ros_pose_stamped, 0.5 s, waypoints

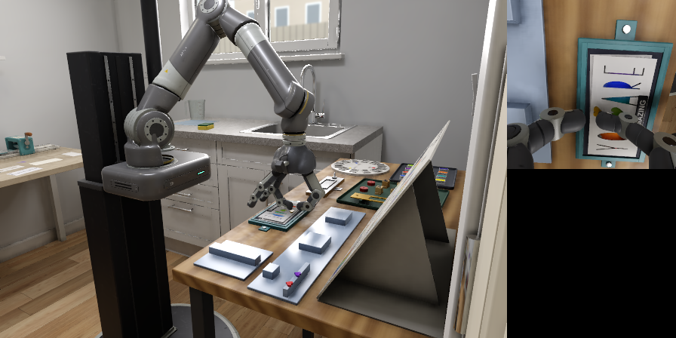R 485 93 27, 2 -1 -100, -100 -1 -2, 11, tips 0 -19 158, 30 116 163, 0 15 160, -30 116 165. Camera 864 -718 379, -51 82 -26, 85 52 -2
pose: {position: {x: 0.4850, y: 0.0930, z: 0.0272}, orientation: {x: -0.710, y: 0.704, z: -0.009, w: 0.004}}
gripper: {position: 0.0114}
thumb: {thumb_x: 0.0000, thumb_y: -0.0194, thumb_z: 0.1580}
index: {index_x: 0.0303, index_y: 0.1163, index_z: 0.1630}
middle: {middle_x: 0.0000, middle_y: 0.0153, middle_z: 0.1603}
ring: {ring_x: -0.0303, ring_y: 0.1157, ring_z: 0.1647}

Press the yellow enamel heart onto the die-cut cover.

pose: {position: {x: 0.4912, y: 0.0922, z: 0.0184}, orientation: {x: -0.710, y: 0.704, z: -0.017, w: 0.011}}
gripper: {position: 0.0129}
thumb: {thumb_x: 0.0000, thumb_y: -0.0200, thumb_z: 0.1579}
index: {index_x: 0.0303, index_y: 0.1235, index_z: 0.1576}
middle: {middle_x: 0.0000, middle_y: 0.0161, middle_z: 0.1603}
ring: {ring_x: -0.0303, ring_y: 0.1256, ring_z: 0.1561}
